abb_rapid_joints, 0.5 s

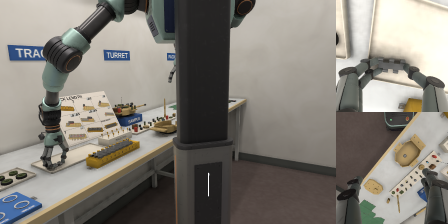R joints 43 -14 68 -11 -111 -85, 608 -126 338, 0 0 -100, 0 100 0, 126, tips 0 -75 146, 12 74 147, -12 74 147. L joints -28 45 67 58 -47 122, 187 575 20, 0 0 -100, 81 -59 0, 48, tips 0 33 145, 12 -35 146, -12 -29 146. Torso joints 945. Base. Camera -902 309 441, 96 -22 -20, -23 -97 -3
T_ROB_R: MoveAbsJ [42.7,-13.7,68.2,-10.8,-111.4,-84.6], vmax, fine, tool0;
T_ROB_R: g_MoveTo 126.1;
T_ROB_R: Set_thumb [0.0,-74.9,145.6];
T_ROB_R: Set_index [11.5,73.6,146.7];
T_ROB_R: Set_middle [-11.5,73.6,146.7];
T_ROB_L: MoveAbsJ [-28.1,45.2,66.8,58.1,-47.0,122.0], vmax, fine, tool0;
T_ROB_L: g_MoveTo 47.8;
T_ROB_L: Set_thumb [0.0,32.8,144.7];
T_ROB_L: Set_index [11.5,-35.2,146.1];
T_ROB_L: Set_middle [-11.5,-29.0,145.6];
Set_torso [945.0];
Set_base [0.0,0.0,0.0];

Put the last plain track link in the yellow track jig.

T_ROB_R: MoveAbsJ [42.6,-13.7,68.4,-10.8,-111.5,-84.6], vmax, fine, tool0;
T_ROB_L: MoveAbsJ [-33.5,49.8,73.8,60.1,-46.9,126.9], vmax, fine, tool0;
T_ROB_L: g_MoveTo 31.6;
T_ROB_L: Set_thumb [0.0,22.4,143.0];
T_ROB_L: Set_index [11.5,-20.7,144.5];
T_ROB_L: Set_middle [-11.5,-26.0,145.6];
Set_base [0.0,-0.1,0.0];
